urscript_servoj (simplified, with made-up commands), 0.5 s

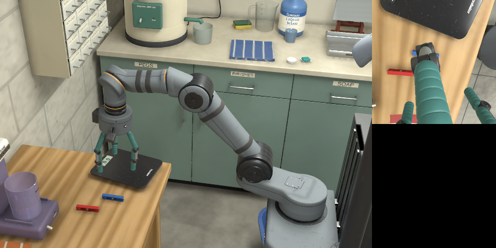R joints 18 -18 32 63 -29 98 9, 644 -37 158, 5 2 -100, -62 -78 -5, 103. Torso joints 699. Camera 201 1145 1138, 15 -82 -55, -98 -19 1
servoj([0.3084, -0.3212, 0.5648, 1.1009, -0.5031, 1.7057, 0.1625])
rq_move(51)
set_torso([0.699])

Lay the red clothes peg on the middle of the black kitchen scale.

servoj([0.1588, -0.2383, 0.8523, 0.8551, -0.4690, 1.5944, 0.5484])
rq_move(64)
